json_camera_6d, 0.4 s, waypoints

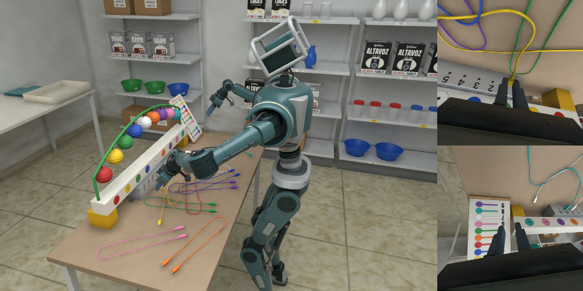R -62 -197 1874, -56 75 35, 7 46 -89, 22. L -279 190 1414, -55 65 52, -29 44 -85, 11. Base. Camera 890, -1 -89 -46
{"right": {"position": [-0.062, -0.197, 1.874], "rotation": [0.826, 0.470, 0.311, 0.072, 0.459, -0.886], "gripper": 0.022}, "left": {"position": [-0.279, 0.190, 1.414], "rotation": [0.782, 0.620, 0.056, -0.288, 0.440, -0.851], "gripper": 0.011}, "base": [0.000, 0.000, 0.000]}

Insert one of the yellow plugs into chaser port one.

{"right": {"position": [-0.062, -0.198, 1.874], "rotation": [0.826, 0.475, 0.304, 0.061, 0.461, -0.885], "gripper": 0.022}, "left": {"position": [-0.305, 0.199, 1.430], "rotation": [0.781, 0.622, 0.055, -0.291, 0.441, -0.849], "gripper": 0.000}, "base": [-0.001, 0.000, 0.000]}
